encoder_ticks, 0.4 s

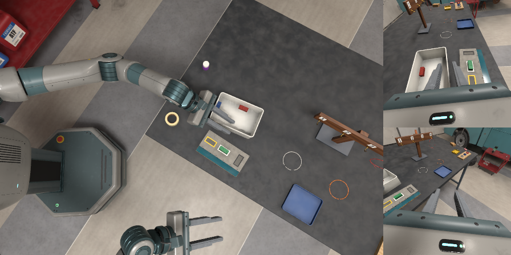R joints 101 41 -90 102 -131 71 69, 817 -228 188, 82 -2 -57, -2 -100 0, 46. L joints 64 22 -42 79 -135 63 10, 897 113 65, 73 -38 -58, -46 -89 0, 34. Torso joints 521. Camera 754 -57 978, 0 19 -98, 100 -5 -1
3195,2520,1027,3203,557,2852,2829,46,2772,2294,1569,2944,515,2768,2162,34,521

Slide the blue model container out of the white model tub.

3195,2520,1027,3203,557,2852,2829,46,2876,2291,1549,2847,606,2924,2111,50,521
